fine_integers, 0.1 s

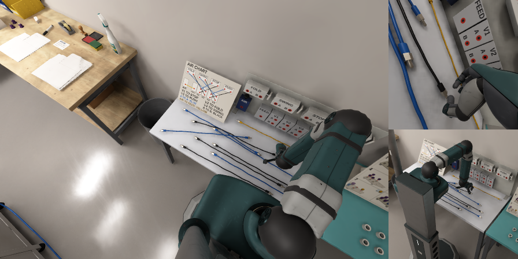R 519 -84 875, 9 -34 -94, 97 26 0, 11, tips 17 28 107, 18 65 108, 6 44 74. Base. Camera -6 205 1846, 38 22 -90, 50 -86 0
51878,-8443,87537,17277,22525,-3100,1115,1717,2837,10653,1771,6546,10765,634,4357,7411,0,0,0

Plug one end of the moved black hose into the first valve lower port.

51846,-7139,86183,15991,22835,-3299,1138,1723,2749,10617,1766,6574,10761,631,4343,7366,-4,0,4
